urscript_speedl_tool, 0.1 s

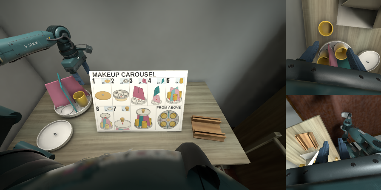R 450 344 71, -25 97 2, -8 0 -100, 25. L -291 401 483, 15 99 -2, -12 0 -99, 74. Base. Head 19 48. Camera 585, 0 74 67, 100 0 0

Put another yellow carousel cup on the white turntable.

speedl(in_tool([0.000, 0.000, 0.000, 0.00, 0.00, 0.00]), a=5) # right
rq_move(197) # right
speedl(in_tool([0.048, -0.068, 0.170, 0.06, 0.23, -0.63]), a=5) # left
rq_move(83) # left
set_base([0.000, 0.000, 0.00])
set_head([0.00, 0.00])
